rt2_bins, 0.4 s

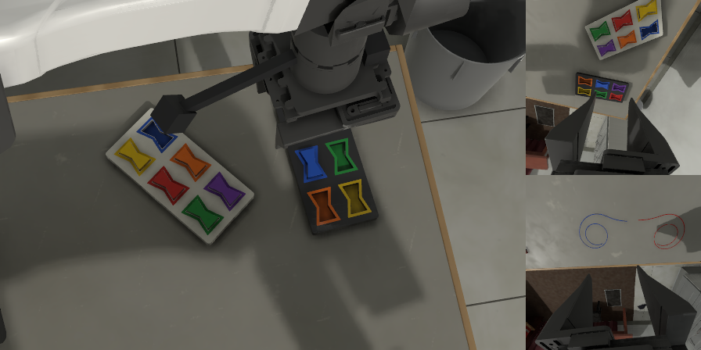R 399 -297 127, 6 -4 -100, 4 100 -4, 75. L 400 297 125, 6 2 -100, 5 100 3, 54. Camera 273 48 789, 14 28 -95, 94 -34 4

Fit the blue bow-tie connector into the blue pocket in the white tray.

0 128 128 128 128 128 128 0 148 117 98 126 138 124 104
